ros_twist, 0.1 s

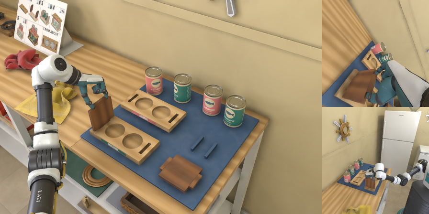R 656 -180 162, -19 -28 -94, 82 -57 0, 37, tips 15 11 124, 15 81 125, 6 45 63, -10 43 56, -22 42 51. Base. Camera -175 -478 894, 74 6 -68, 5 -100 -3

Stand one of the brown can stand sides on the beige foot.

twist: {linear: {x: 0.003, y: 0.007, z: -0.014}, angular: {x: 0.00, y: 0.00, z: 0.00}}
gripper: {position: 0.022}
thumb: {thumb_x: 0.000, thumb_y: 0.000, thumb_z: 0.000}
index: {index_x: 0.000, index_y: 0.000, index_z: 0.000}
middle: {middle_x: 0.000, middle_y: 0.000, middle_z: 0.000}
ring: {ring_x: 0.000, ring_y: 0.000, ring_z: 0.000}
little: {little_x: 0.000, little_y: 0.000, little_z: 0.000}
cmd_vel: {linear: {x: 0.000, y: 0.000}, angular: {z: 0.00}}
